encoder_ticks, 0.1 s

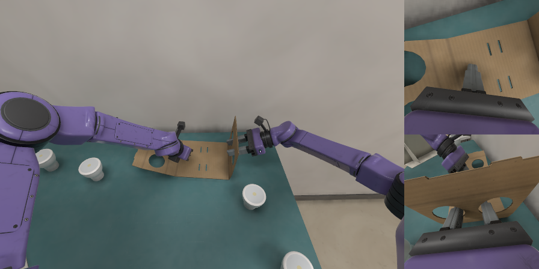R joints 78 46 80 77 143 59 -111, 576 -104 86, 5 90 -42, 100 -5 0, 42. L joints 113 16 35 95 71 25 56, 590 74 20, 45 -24 -86, -47 -88 0, 0. Torso joints 785. Base. Camera 127 0 640, 68 1 -73, 2 -100 0
2934,2571,2962,2920,3675,2724,780,42,3336,2228,2448,3125,2859,2330,2684,0,785,0,0,2048

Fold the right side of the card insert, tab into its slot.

2934,2565,2962,2912,3677,2727,778,30,3326,2225,2447,3115,2872,2328,2671,0,784,0,0,2048
